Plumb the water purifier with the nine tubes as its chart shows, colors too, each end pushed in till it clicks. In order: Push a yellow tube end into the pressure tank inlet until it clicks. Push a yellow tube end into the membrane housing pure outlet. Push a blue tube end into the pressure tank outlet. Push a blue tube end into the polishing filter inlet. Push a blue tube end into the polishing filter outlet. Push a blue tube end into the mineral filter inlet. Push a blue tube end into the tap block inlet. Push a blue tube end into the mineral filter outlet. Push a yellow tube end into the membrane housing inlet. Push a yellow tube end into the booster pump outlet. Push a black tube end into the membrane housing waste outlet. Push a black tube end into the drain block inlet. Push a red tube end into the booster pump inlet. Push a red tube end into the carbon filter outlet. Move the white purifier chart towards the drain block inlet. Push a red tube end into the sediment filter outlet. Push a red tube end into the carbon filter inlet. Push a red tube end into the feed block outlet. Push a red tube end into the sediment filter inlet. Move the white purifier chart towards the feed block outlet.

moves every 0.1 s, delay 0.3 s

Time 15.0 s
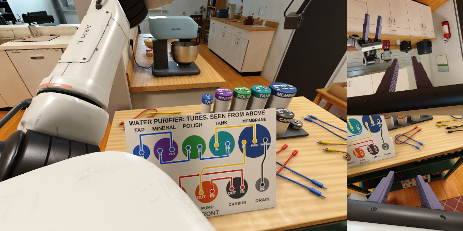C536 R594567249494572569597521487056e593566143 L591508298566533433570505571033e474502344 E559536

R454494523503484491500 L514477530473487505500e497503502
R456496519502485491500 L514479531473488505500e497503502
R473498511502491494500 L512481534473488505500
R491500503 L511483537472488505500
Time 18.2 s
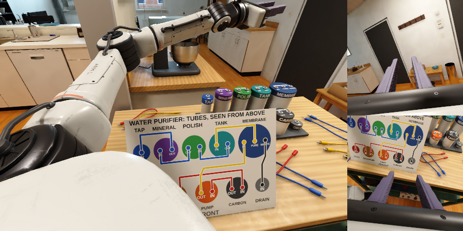C536 R565562266484569571598500522056e600566168 L587510424586494551552516416033e464529355 E559536

L471540530473489493500
L470541526473488493500
L470542524473487492500
L470542521473487492500
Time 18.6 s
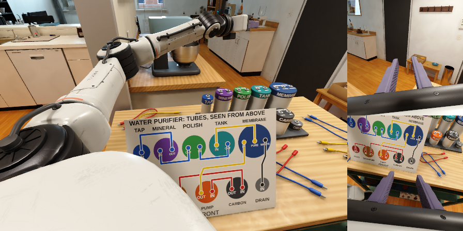C536 R565562266484569571598500522056e600566168 L573529441575512565566470431033e462536356 E559536

L468543518474487492500
L467543514474486492500
L468543511474486492500
L468542508475486492500
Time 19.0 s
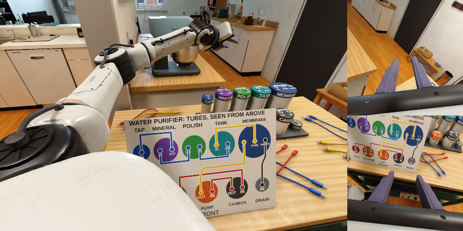C536 R565562266484569571598500522056e600566168 L561545450565529570570442459033e460539356 E559536

L467543505475485492500e491502500
L467542501475485491500
L467540499475485491500
L469539496475485492500
